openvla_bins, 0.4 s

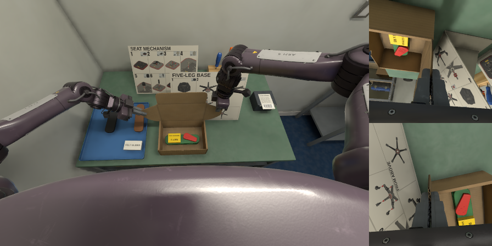R 164 -70 719, 0 45 89, -11 89 -45, 2. L -203 -50 730, 69 22 69, -17 -88 45, 2. Base. Camera 1633, 0 -45 -89

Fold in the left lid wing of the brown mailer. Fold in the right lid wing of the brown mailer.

123 143 121 130 159 189 0 135 145 119 129 97 66 0 128 128 128
